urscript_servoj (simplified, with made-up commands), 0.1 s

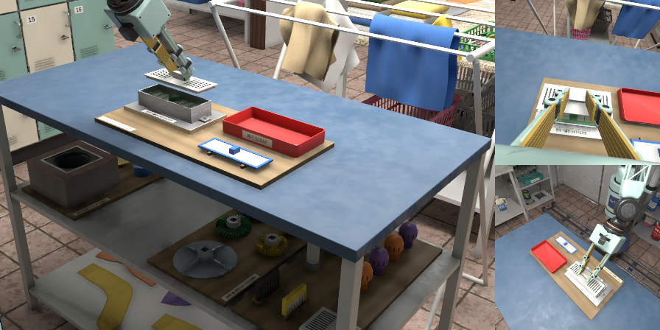R joints -29 44 106 81 -17 -57, 896 359 138, 60 -1 -80, 0 -100 1, 43. Torso joints 164. Camera -171 -772 645, 68 57 -45, 65 -76 0
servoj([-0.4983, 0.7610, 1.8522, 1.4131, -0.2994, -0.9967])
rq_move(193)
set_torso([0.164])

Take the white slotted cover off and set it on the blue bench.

servoj([-0.4690, 0.7974, 1.7442, 1.6019, -0.2783, -1.2208])
rq_move(207)
